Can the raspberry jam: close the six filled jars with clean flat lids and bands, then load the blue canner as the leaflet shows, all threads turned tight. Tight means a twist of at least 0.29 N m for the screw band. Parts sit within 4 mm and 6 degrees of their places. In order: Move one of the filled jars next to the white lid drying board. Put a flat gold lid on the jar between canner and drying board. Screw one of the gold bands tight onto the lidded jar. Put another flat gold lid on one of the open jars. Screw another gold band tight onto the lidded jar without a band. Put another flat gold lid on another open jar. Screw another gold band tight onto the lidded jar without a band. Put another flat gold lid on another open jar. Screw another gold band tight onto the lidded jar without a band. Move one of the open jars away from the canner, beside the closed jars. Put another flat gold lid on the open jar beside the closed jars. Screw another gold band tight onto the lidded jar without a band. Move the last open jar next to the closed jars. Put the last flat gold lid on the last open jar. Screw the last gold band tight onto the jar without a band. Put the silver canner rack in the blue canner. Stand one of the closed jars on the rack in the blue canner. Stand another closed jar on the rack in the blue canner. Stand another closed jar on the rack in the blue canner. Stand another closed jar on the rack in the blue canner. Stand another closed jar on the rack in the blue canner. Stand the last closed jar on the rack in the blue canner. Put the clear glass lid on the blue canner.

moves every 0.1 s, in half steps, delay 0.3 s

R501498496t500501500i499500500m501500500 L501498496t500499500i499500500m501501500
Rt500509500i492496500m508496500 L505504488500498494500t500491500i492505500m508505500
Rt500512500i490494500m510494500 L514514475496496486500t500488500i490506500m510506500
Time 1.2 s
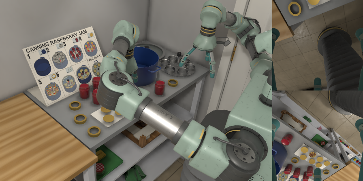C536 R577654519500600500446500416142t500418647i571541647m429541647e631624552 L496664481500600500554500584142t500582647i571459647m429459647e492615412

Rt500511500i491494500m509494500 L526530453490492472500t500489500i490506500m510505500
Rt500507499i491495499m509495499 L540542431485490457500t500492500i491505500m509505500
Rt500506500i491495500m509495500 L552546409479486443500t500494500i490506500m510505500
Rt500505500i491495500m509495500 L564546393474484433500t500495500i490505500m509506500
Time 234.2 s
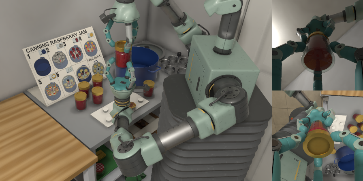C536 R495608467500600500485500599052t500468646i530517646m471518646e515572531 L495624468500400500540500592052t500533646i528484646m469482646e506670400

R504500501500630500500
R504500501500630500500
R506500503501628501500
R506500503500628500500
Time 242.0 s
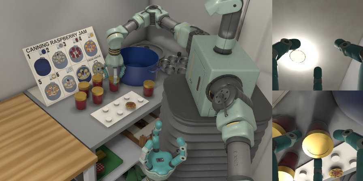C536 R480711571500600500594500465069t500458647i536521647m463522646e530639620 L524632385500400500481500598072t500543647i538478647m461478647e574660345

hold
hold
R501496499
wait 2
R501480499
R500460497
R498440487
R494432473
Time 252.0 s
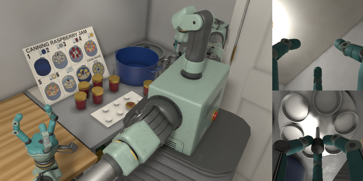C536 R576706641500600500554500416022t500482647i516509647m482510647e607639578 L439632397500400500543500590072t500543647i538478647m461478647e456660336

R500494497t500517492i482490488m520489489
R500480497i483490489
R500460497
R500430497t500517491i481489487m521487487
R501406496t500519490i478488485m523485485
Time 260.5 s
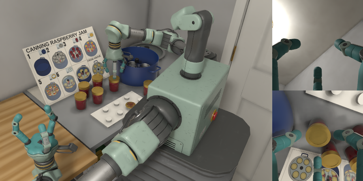C536 R481703571500600500417501444067t500458647i536521647m464521647e550656579 L439632397500400500543500590072t500543647i538478647m461478647e456660336

hold
hold
R504498501
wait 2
R503498500
hold
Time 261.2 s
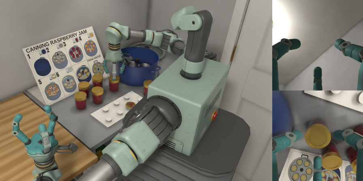C536 R481703571500600500417501445067t500458647i536521647m464521647e550657579 L439632397500400500543500590072t500543647i538478647m461478647e456660336

hold
R503504500
R503512500
R501524499
R501530499
R500530500
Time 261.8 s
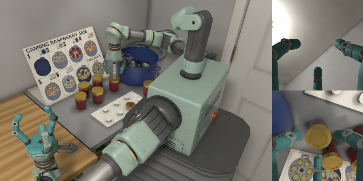C536 R481704571500600500417501445067t500458647i536521647m464521647e550657579 L439632397500400500543500590072t500543647i538478647m461478647e456660336

R503524500
R503516500
R503510500
R503506500
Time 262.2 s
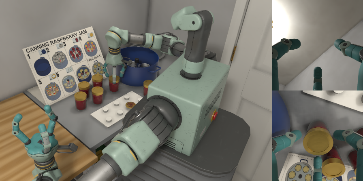C536 R481710571501600500417501445067t500458647i536521647m464521647e550661578 L439632397500400500543500590072t500543647i538478647m461478647e456660336

Rm501500500
R501500499t500504499i495497499m505497499
Rt500503500i497498500m503498500
Rt500504500i496498500m504498500
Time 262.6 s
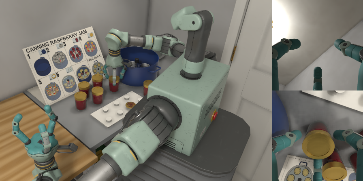C536 R481712571500600500417501445067t500458647i536521647m464521647e550662578 L439632397500400500543500590072t500543647i538478647m461478647e456660336

Rt500504501i496498501m504498501
Rt500504500i496498500m504498500
Rt500505500i500499500m501500500
Rt500501500i498499500m502499500
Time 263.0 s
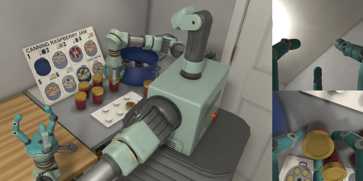C536 R481712571500600500417501445057t500463647i532518647m469518647e550662578 L439632397500400500543500590072t500543647i538478647m461478647e456660336

Rt500507498i490494497m511494497
Rt500514496i481489493m519489493
R503494500t500518494i476486490m524486490
R503478500i477487490m523487490
R503452500
R503414500i477488491
R503382503499506501500e489420512
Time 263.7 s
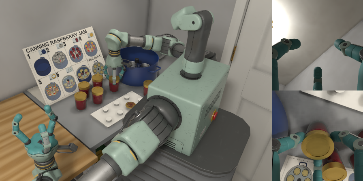C536 R481712571501600500417501445052t500466646i530517646m471517647e550661578 L439632397500400500543500590072t500543647i538478647m461478647e456660336

R508362515499526501500e496404513
R516356533499552501500e508396512
R527372559499574501500e517408508
R537392584499586501500e533418508
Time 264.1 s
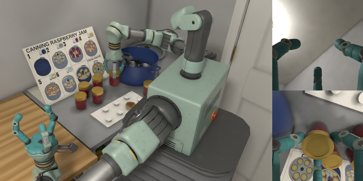C536 R481700571500600500416500445052t500466646i530517646m471517646e550654579 L439632397500400500543500590072t500543647i538478647m461478647e456660336

R545422602500592503500e534442507
R548444611500594503500
R550468612500596503500
R550476612501596501500
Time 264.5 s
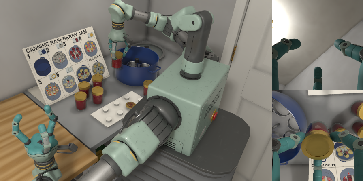C536 R485677581499600500402499482052t500466646i530517646m471517646e553637581 L439632397500400500543500590072t500543647i538478647m461478647e456660336

R550486615503596503500
R553496618503594503500
R552516619503592503500
R548538614503586500500
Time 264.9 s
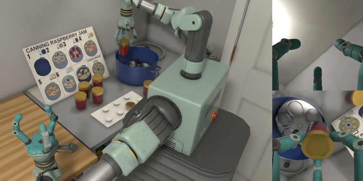C536 R493670601498600500409498541052t500466646i529517646m471517646e559632582 L439632397500400500543500590072t500543647i538478647m461478647e456660336

R539568589503574500500
R527594559503558500500
R514614529503534500500
R508618510
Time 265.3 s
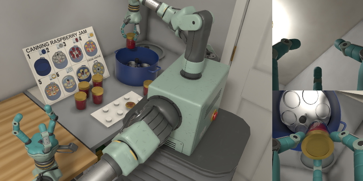C536 R502672623497600502447497585052t500466646i529517646m471517646e559633582 L439632397500400500543500590072t500543647i538478647m461478647e456660336

R503598500
R501570496
R501536496501500501500
hold
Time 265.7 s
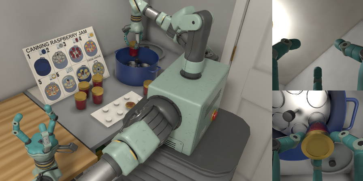C536 R506694631499600504471496596052t500466646i529517646m470517646e558648582 L439632397500400500543500590072t500543647i538478647m461478647e456660336

hold
hold
hold
hold
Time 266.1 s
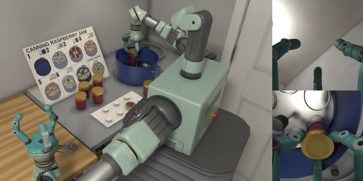C536 R506702631499600504471496596052t500466646i529517646m470517646e559653581 L439632397500400500543500590072t500543647i538478647m461478647e456660336

R500494497
R500492494
hold
R501494496
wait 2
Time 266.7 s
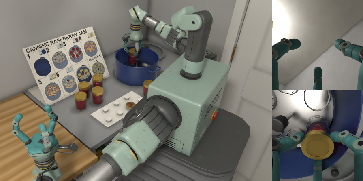C536 R505701631498600504471496596052t500466646i529517646m470517646e558653581 L439632397500400500543500590072t500543647i538478647m461478647e456660336

hold
R503498497
R503502497
R503506497
R501508499
R501508499i477489491
R503508497
